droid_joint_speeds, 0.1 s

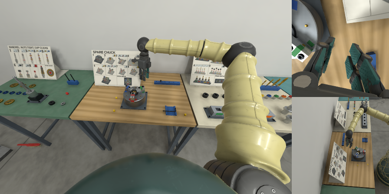R joints 108 43 77 99 -77 -87 13, 765 -179 997, 0 0 -100, 66 -75 0, 35. Torso joints 575. Base. Head -15 45. Camera 129 -22 1426, 68 -18 -71, -26 -97 0

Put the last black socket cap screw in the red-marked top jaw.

[-0.06, 0.22, -0.12, -0.15, -0.10, 0.07, -0.38, 0.71, 0.004, 0.000, 0.000, 0.00, 0.00, 0.00]
